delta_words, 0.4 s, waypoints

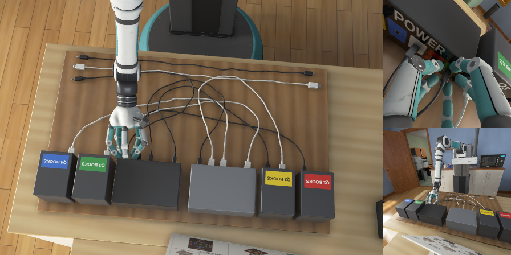R -191 1348 362, -3 53 -85, -95 24 18, 31, tips 0 -24 146, 21 -7 145, 13 18 146, -13 20 146, -22 -9 146. Base. Camera 1412, 0 95 31, 100 0 0

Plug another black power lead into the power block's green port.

R right 1 up 5 away 17 open 7t500498500i505499501m502503501r497502500l490500502 B500500500
